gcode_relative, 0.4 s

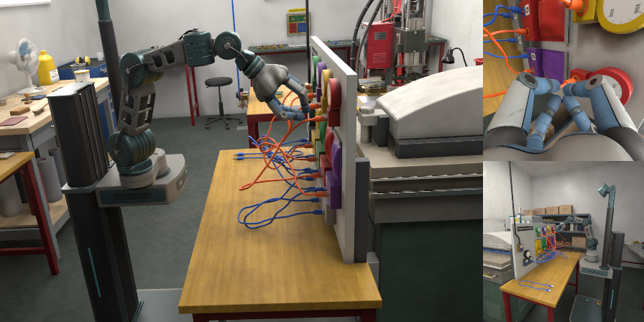R 599 -306 1209, 71 1 -70, 51 -69 51, 13, tips 0 -20 155, 12 0 152, 0 11 152, -19 0 154. Base. Camera 522 -1462 1522, -8 93 -36, 100 6 -7

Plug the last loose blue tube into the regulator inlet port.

G91 G1 X-92.8 Y38.6 Z27.5 A0.0 B0.3 C7.3 S30.6
M100 (thumb) 0.0 -5.8 3.5
M100 (index) 16.4 0.0 6.3
M100 (middle) 0.0 16.4 6.3
M100 (ring) -7.2 0.0 3.5
M100 (base) -0.4 0.0 -0.1
